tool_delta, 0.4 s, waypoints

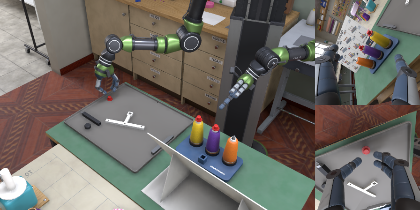R -234 899 1214, 8 100 4, 81 -9 58, 27, tips 0 -22 145, 12 22 147, -12 22 147. L 281 789 993, -68 28 -67, -13 86 50, 126, tips 0 75 145, 12 -74 147, -12 -74 147. Base. Camera 1787, 0 63 77, 100 0 0

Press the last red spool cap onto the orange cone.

R505496519501501502501t500500500i500500500m500500500 L500500500500500500500i500500500m500500500 B500500500
